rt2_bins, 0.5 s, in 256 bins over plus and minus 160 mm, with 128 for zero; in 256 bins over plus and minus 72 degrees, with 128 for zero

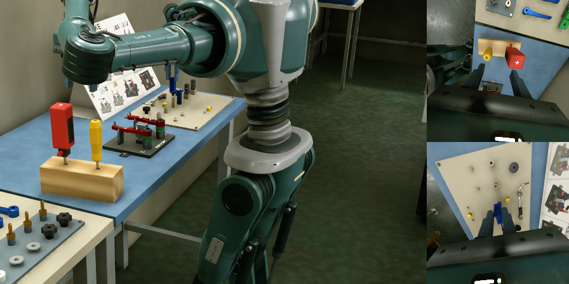R 469 -281 116, 0 0 -100, 98 20 0, 19. L 312 330 274, 0 0 -100, 99 17 0, 56. Base. Camera -663 1384 734, 46 -80 -39, -86 -52 4

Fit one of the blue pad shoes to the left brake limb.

0 111 180 148 128 128 196 254 128 128 128 128 128 128 126 128 128 128
